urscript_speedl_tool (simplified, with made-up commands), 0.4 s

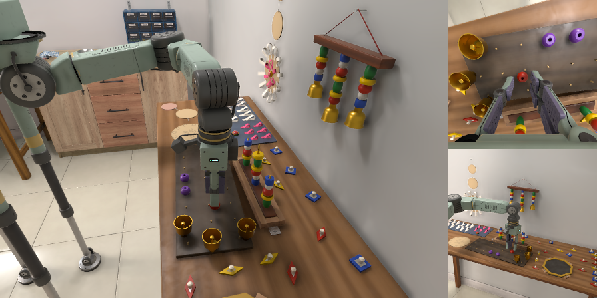R -15 411 452, 0 100 0, 0 0 100, 31. Base. Camera 468, 1 54 84, 100 -1 0

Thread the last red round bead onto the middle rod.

speedl(in_tool([0.001, 0.000, 0.034, 0.00, -0.01, -0.01]), a=5)
rq_move(189)
set_base([0.000, 0.000, 0.000])
